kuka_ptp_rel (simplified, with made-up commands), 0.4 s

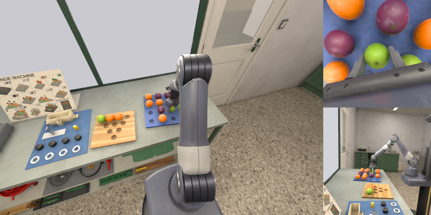R joints 14 48 83 4 45 -45, 550 -108 34, 8 4 -100, 48 -88 0, 53. Torso joints 530. Base. Camera 17 130 703, 63 -19 -75, -29 -96 0

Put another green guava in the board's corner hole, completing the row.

PTP_REL {A1 -1.51, A2 -5.10, A3 -0.65, A4 -0.48, A5 5.74, A6 1.63}
GRIP(49.0)
